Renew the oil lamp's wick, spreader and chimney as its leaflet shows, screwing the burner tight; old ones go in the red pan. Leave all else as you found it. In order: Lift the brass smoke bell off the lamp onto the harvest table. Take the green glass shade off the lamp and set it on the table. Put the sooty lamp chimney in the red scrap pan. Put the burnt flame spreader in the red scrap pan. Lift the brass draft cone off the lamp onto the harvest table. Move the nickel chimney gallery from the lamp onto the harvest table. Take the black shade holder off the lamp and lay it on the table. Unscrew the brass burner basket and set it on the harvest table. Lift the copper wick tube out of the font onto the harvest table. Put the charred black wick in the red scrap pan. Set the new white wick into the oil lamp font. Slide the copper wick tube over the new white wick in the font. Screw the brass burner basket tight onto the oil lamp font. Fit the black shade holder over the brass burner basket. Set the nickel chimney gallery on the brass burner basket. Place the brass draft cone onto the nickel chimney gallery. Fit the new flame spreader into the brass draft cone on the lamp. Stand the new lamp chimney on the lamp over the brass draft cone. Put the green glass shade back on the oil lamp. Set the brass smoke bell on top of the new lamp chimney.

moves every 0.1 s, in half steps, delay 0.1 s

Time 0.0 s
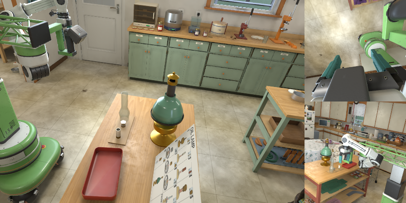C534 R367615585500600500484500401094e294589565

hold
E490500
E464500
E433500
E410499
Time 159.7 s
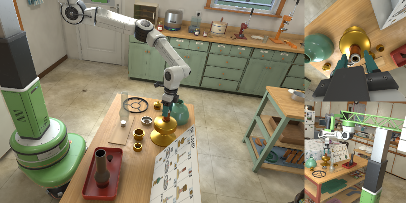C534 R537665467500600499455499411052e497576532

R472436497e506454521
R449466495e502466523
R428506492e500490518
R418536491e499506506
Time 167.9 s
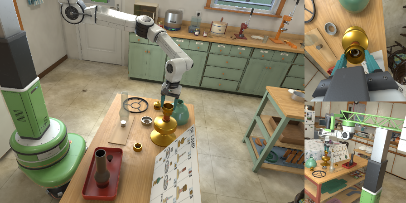C534 R538656466499600500596501471057e497571533

R500508500
R500508500
R500508500
R500504500
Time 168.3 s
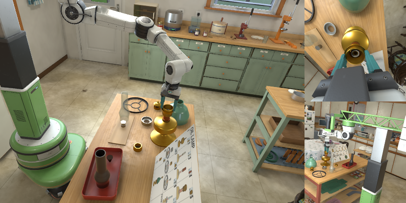C534 R538658466499600500596501471057e497573533

hold
hold
R498504499
R498510499
R500518500
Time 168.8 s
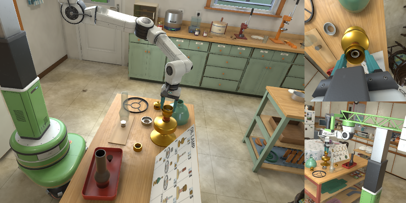C534 R538659466499600500596501471057e497573533

R499524502e500508491
R499528502
R500526500501500498500
R500520500
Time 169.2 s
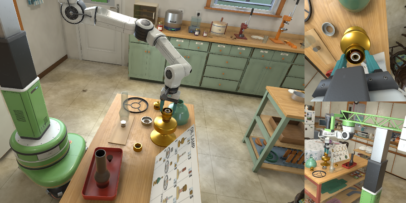C534 R538664466499600500596501471057e497576531

R500512500
hold
hold
R499500502500544500500
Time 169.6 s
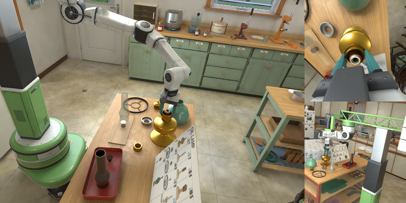C534 R538668466500600500596500471058e496578530

R500500500500588500500
R500500500500604500500e501500498
R500500500500604500500
R500500500500606500500
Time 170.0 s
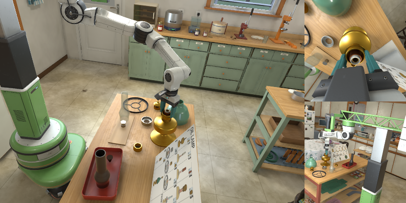C534 R538668466500600500569500428057e496578530

R500500500500606500500e500502500
R500500500501604498500
R500500500501604498500e503498499
R500500500500606500500
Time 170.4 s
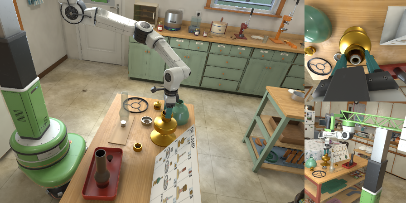C534 R538668467500600500498500400057e496579531

R500500500500606500500e500502500
R501500498500606500500
R501500498501606498500e501500498
R501500498501604498500
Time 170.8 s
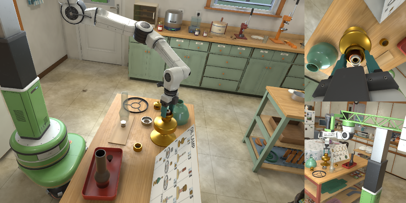C534 R538668467500600500428500431057e496579531

R501500498501604498500e501498498
R499500497501606498500
R499500497501606498500
R499500497500606500500e498502499
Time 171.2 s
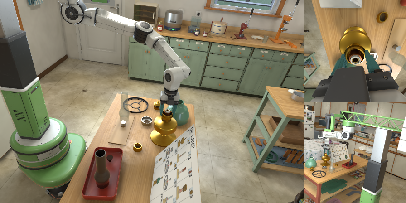C534 R538668467500600500400500502057e496579532

R499500497498606499500
R499500497498606499500e502496501
R499500497498604499500
R497500496498606499500
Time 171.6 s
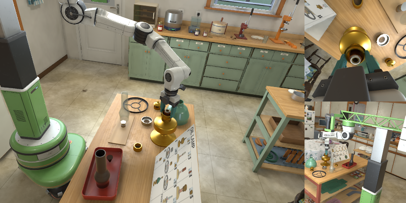C534 R538668467500600500431500573057e496579531

R496500498500606500500e498502499
R496498498500606500500
R496498498500606500500
R498498499500604500500e500498500
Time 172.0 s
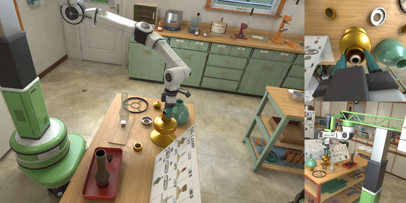C534 R538668466500600500503500600057e496580531

R498498499500598500510
R498498499500562500500
hold
hold
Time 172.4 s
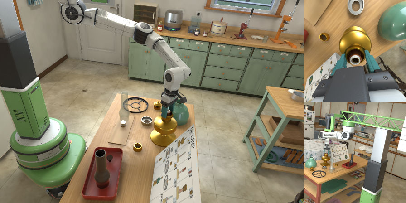C534 R538668466499600500563500577057e496580531

R497498501500500500500
R499500502
hold
hold
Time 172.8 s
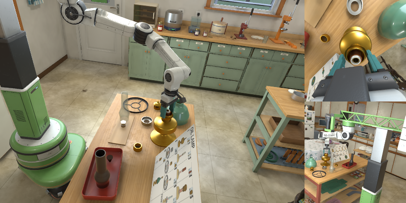C534 R538668466499600500564500576067e496580531

hold
R500500500500454500500e501496498
R500500500500408500500
R500498500500392500500
R500498500500390500500e501496503
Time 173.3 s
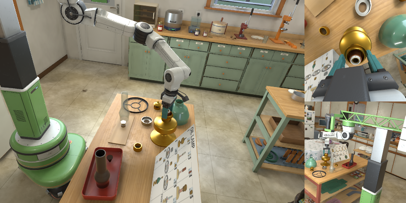C534 R538668466499600500536500593067e496580531

R498498499500390500500
R498500499500390500500e500496500
R500500500500390500500
R502500501500390500500
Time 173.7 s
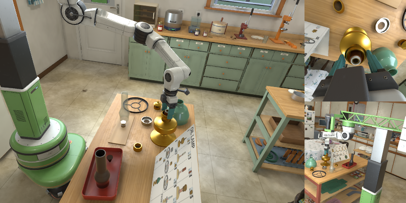C534 R537668466500600499456500590067e496579531

R500500500500390500500e500498500
R500498500500390500500
R500498500500390500500e501496498
R499500502500390500500
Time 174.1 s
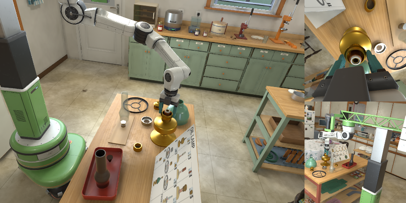C534 R538668466500600499404501529067e496579531

R500498500500390500500e501494498
R498500499500390500500
R500498500500390500500
R500498500500390500500e501496498
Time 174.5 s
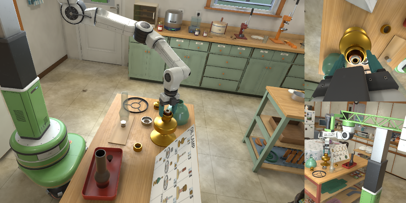C534 R538668466501600500414501450067e496579531

R500500500500390500500
R500500500500390500500e501496498
R499498502500390500500
R500498500500390500500
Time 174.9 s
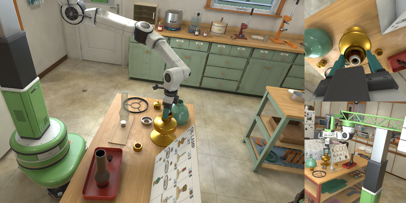C534 R538668466501600501478501402067e496578531

R498500499500390500500e499498497
R498500499500390500500
R500498500498390499500e500496500
R497500501498390499500
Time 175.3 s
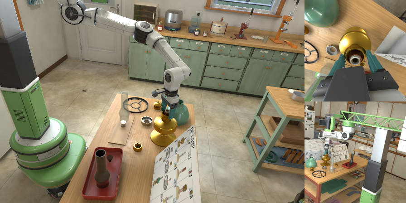C534 R538668466500600501557501418067e496578530

R500498500500392500500e500496500
R498500499499392502500
R500498500500390500500e500498500
R499500502500396500500
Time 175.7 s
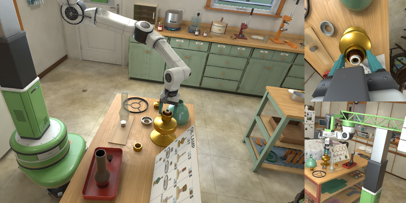C534 R538668466499600501599501485067e496578530

R500500500500436500500
R500500500500478500500
hold
R500498500500500500483
